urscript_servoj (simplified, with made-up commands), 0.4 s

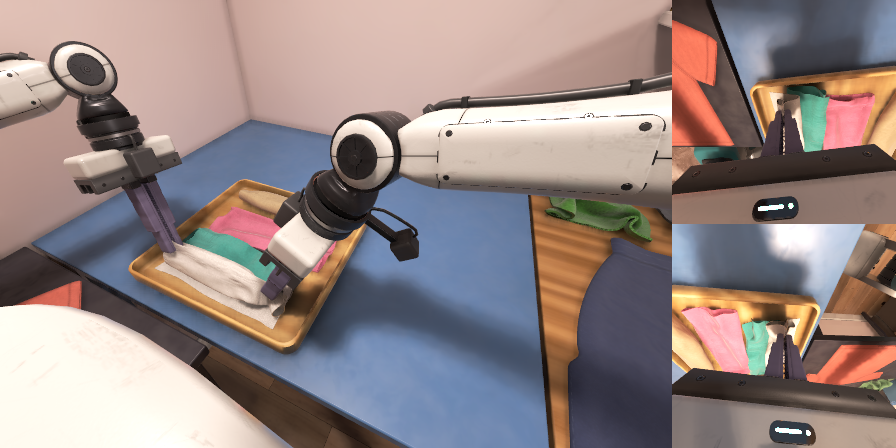R joints 112 -12 -104 85 129 -48 -11, 296 248 60, -19 45 -87, -98 -12 15, 3. L joints 71 103 -64 109 112 -101 -72, 272 459 56, -12 -26 -96, 98 12 -16, 4. Torso joints 202. Base. Head 32 42. Camera 141 44 398, 63 39 -67, 53 -85 0
right: servoj([1.9595, -0.2009, -1.8118, 1.4828, 2.2435, -0.8462, -0.1977])
right: rq_move(248)
left: servoj([1.2464, 1.7903, -1.1198, 1.9080, 1.9629, -1.7547, -1.2548])
left: rq_move(248)
set_torso([0.202])
set_base([0.000, 0.000, 0.0000])
set_head([0.5578, 0.7334])

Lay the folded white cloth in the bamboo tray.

right: servoj([1.9322, -0.2145, -1.8443, 1.4575, 2.2629, -0.8334, -0.2324])
right: rq_move(253)
left: servoj([1.2219, 1.7668, -1.1468, 1.8874, 1.9448, -1.7251, -1.2642])
set_base([0.000, 0.000, -0.0004])
